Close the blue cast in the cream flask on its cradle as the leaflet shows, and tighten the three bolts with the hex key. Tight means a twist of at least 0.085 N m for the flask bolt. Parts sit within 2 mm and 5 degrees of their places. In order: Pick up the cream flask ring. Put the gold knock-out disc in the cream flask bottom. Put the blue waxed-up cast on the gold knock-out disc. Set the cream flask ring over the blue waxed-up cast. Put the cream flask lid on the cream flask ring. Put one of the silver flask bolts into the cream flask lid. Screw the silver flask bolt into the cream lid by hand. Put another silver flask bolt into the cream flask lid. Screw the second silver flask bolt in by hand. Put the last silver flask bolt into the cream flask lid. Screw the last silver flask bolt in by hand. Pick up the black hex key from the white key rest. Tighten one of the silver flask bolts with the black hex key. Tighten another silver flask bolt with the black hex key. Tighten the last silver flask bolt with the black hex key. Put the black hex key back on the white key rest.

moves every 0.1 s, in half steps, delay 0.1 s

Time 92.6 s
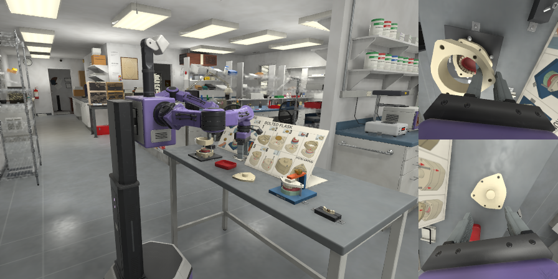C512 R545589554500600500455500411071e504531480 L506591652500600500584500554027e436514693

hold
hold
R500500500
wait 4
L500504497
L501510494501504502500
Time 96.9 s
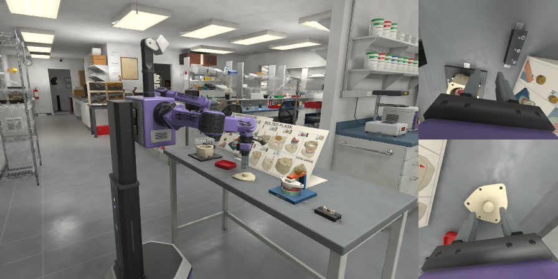C512 R548602549500600500471500404050e503533479 L492584686500600500585500553035e411515706

L457486603
L463490583
L475494557
L487496532
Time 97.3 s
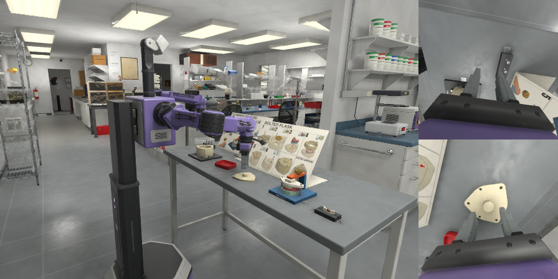C512 R548602549500600500471500404050e503533479 L485582704500600500585500553035e401517709

L495498514
hold
hold
R502512499
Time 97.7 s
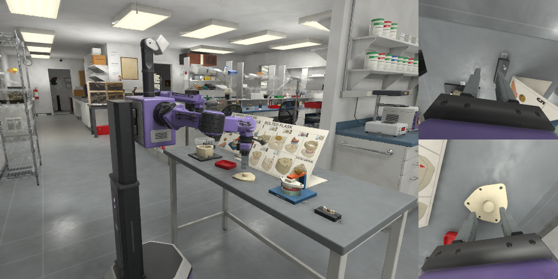C512 R548602549500600500471500404050e503533479 L483581708500600500585500553035e400517709

R504526495
R504540495
R503546498
R502548499
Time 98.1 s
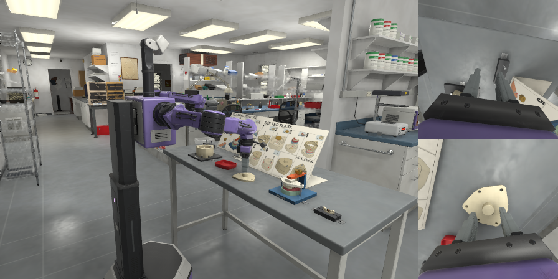C512 R548606549500600500471500404050e504533480 L483581708500600500585500553035e400517709

R500544500
R500530500
hold
hold
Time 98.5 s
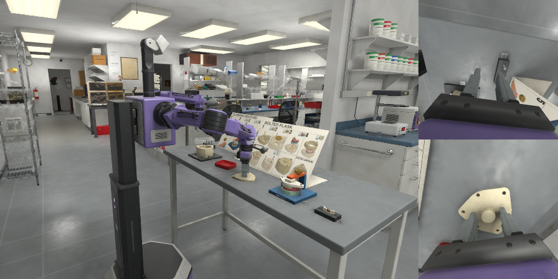C512 R548613549500600500471500404050e505533481 L483581708500600500585500553035e400517709

hold
hold
R500500500500500500460
R500500500500500500460
R500500500500500500465
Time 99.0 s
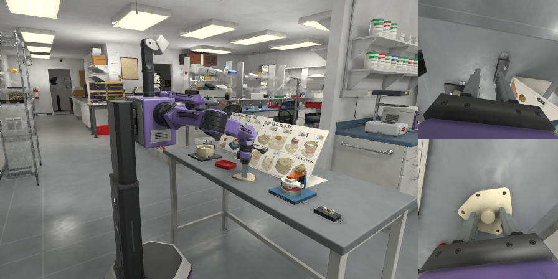C512 R548613549500600500471500404035e505533481 L483581708500600500585500553035e400517709

hold
R500490500
R500470500
R498448504
R493432510
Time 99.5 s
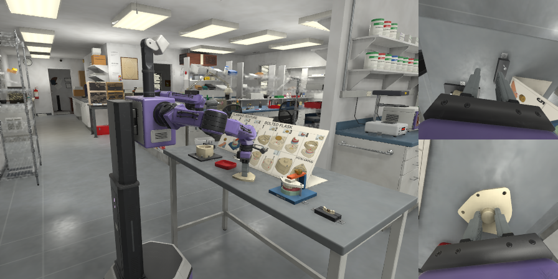C512 R548612549500600500471500404030e505533481 L483581708500600500585500553035e400517709

R481430532500504500500
R464440562500508500500
R450452590500512500500
R439464609500514500500
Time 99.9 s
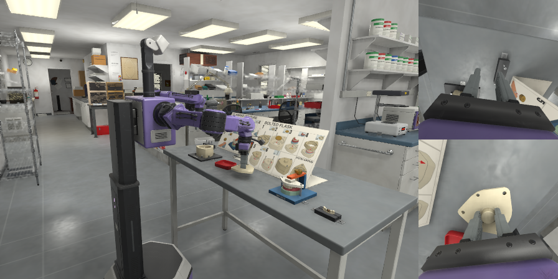C512 R546601553500600500469500405030e505532481 L483581708500600500585500553035e400517709

R431470618500514500500
R429472622501516502500
R427474623501516502500
R427474623501516502500e551460604
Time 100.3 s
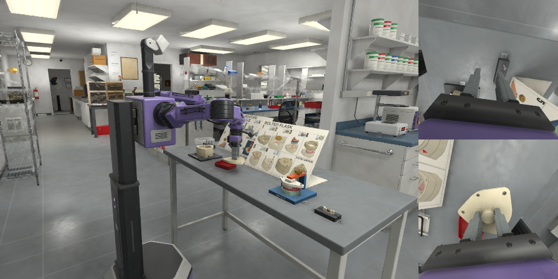C512 R536596571500600499462499408030e514522492 L483581708500600500585500553035e400517709

R427474623501516502500
R427474626501516502500
R429474624503516500500
R427474626503516500500
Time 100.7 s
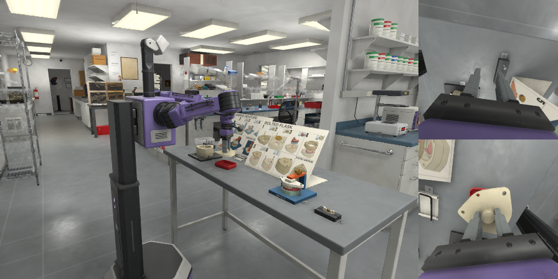C512 R525591591500600499453499412030e522515510 L483581708500600500585500553035e400517709

R429474624503516500500
R426474624501516502500
R429474624501516502500
R427474626503516500500
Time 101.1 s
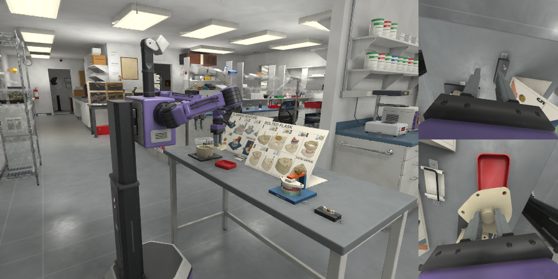C512 R513587611500600499445499416030e525511531 L483581708500600500585500553035e400517709

R429472624503516500500
R427472623503516500500
R433486616503514500500
R440512600503512500500
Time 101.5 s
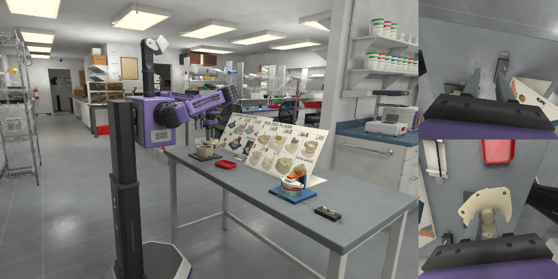C512 R502583631500600499438499421030e523510552 L483581708500600500585500553035e400517709

R457538573
R477554543501506502500
R492550519
R499532506
